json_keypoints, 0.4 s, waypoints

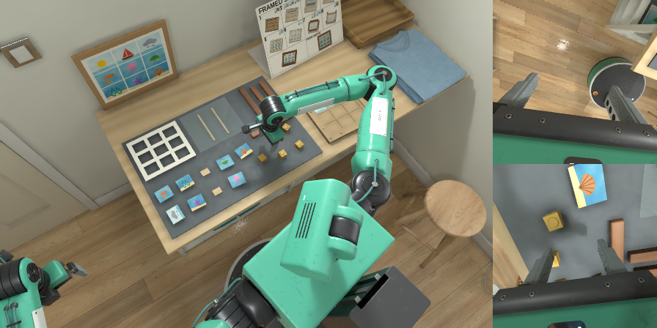R 453 -249 72, -1 0 -100, 98 -18 -1, 68. L 423 522 267, 0 0 -100, 0 -100 0, 110. Base. Camera 75 247 1188, 29 -30 -91, -67 -74 3
{"right": {"points": [453.6, -249.0, 191.6, 409.5, -241.2, 72.0, 495.6, -257.0, 71.2]}, "left": {"points": [423.4, 522.2, 386.6, 423.1, 457.1, 266.6, 423.1, 587.1, 266.6]}, "base": [0.0, 0.0, 0.000]}

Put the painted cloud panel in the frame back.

{"right": {"points": [458.3, -101.2, 192.1, 415.2, -93.6, 72.1, 501.5, -108.1, 72.1]}, "left": {"points": [423.3, 522.8, 386.0, 423.2, 457.7, 266.0, 423.2, 587.7, 265.9]}}
